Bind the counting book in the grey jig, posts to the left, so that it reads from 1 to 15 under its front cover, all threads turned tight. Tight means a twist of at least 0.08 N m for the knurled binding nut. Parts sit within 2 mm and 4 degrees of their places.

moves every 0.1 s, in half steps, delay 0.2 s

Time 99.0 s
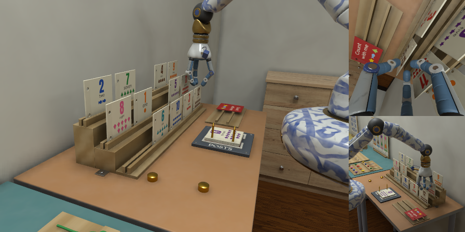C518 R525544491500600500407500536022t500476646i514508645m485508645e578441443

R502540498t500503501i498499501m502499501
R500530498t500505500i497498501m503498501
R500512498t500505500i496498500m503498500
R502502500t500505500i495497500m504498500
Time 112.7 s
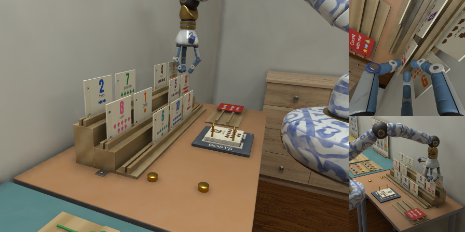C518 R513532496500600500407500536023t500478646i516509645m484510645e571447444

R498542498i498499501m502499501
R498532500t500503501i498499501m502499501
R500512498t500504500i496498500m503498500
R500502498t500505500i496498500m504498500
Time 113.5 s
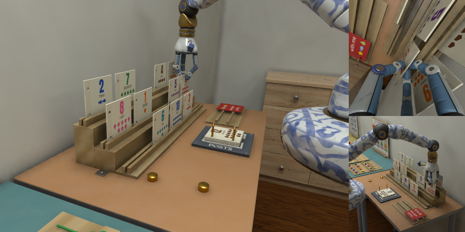C518 R512539496500600500407500536008t500487647i510506647m490506647e570449445

Rt500499500i500499500m505497500
R500494500t500502499i498498499m502498499
R502470500t500507497i494496496m505496496
R506444498t500511495i489493493m510494493
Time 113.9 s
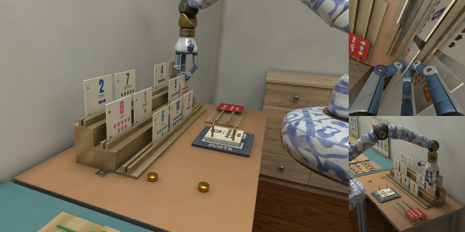C518 R512539496500600500407500536004t500488647i508505647m493504648e570449445

R520422489500500496500t500512494i487492491m512493491
R537420478498500494500i488492492
R564452459496500490500t500510495m511493493
R586490444495500486500
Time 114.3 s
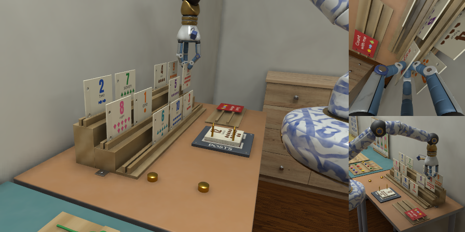C518 R515526495501600500407501536000t500490647i506504646m494504646e573445442

R592522438493500482500e543454470
R590544438491500478500
R580564443491500476500
R572574445489500474500
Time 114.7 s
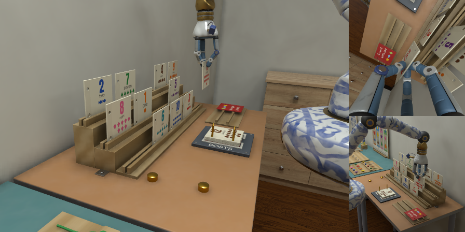C518 R533525482511599496407512536000t500490647i506504646m494504646e582433435

R562572453489500474500
R549562462491500478500
R529546477
R514530489498500496500
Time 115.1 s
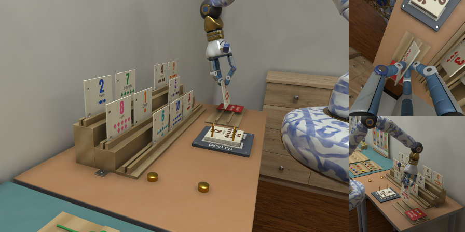C518 R548540471528595489411530534000t500490647i506504646m494504646e581433434

R506514496500500498500
hold
hold
R498500502
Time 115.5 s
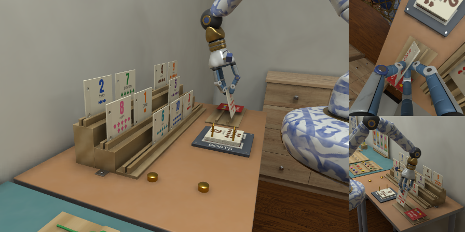C518 R551546468532594488412534534000t500490647i506504646m494504646e579434435

R498510502
R500522500498500498500
R502528500498502498500
R500526500498502500500t500508496i492494495m508494495
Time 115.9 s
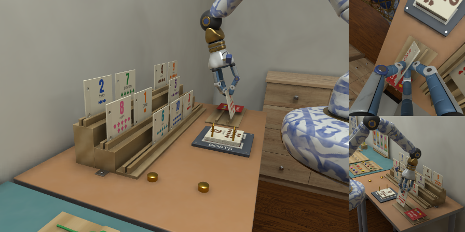C518 R551547469532594488412534534000t500490647i506504646m494504646e579435435

R500514500t500503499i497498499m503498499
R500504500t500499500i501500500m499500500
Rt500499500i501500500m499501500
Rt500498499i502501499m498501499
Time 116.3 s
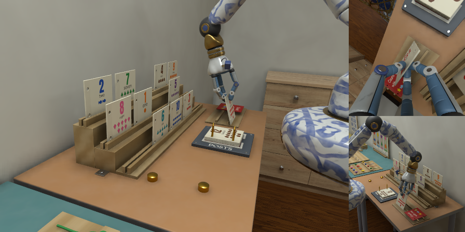C518 R551552469532594486413535534002t500489647i507505647m493505647e577438438

Rt500498499
Rt500495500i506503500m495503500
Rt500492500i509504500m491504500
Rt500494500i508504501m492504501
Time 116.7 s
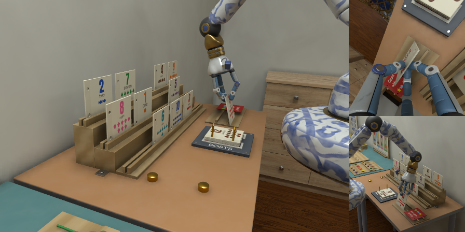C518 R551552469532594486413535534008t500486646i509506646m491506646e577438438

Rt500497500
R498502502t500499500i503502500m496501500
R484512507t500494500i506503500m494503500
R472526511502498502500t500498500i503501500m497501500
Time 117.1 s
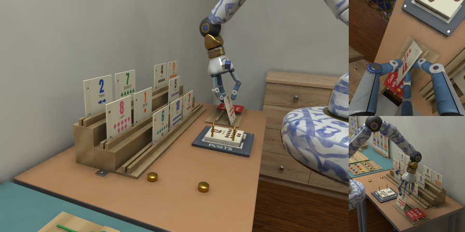C518 R551552469532594486413535534023t500480647i517510647m484510646e577438438

R470536509t500494500i506503500m494503500
R476540509t500498500i503501500m497502500
R482544507t500492500i507504500m493504500
R486542505t500498500i502501500m498501500
